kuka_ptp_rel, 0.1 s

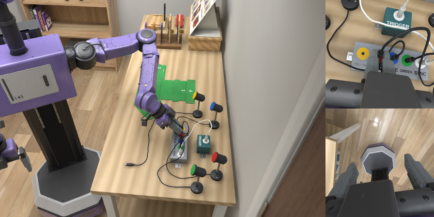R joints 136 22 52 87 105 95 -163, 521 -107 248, 0 0 -100, 0 -100 0, 94. L joints 63 95 102 122 -111 -94 126, 447 531 77, 34 58 -74, 86 -50 0, 10. Torso joints 693. Base. Camera 1169 121 1013, -65 30 -70, 42 91 0

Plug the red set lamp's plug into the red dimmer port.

L: PTP_REL {A1 -0.04, A2 0.51, A3 -0.13, A4 0.30, A5 -0.69, A6 1.26, A7 -1.22}
L: GRIP(0.4)
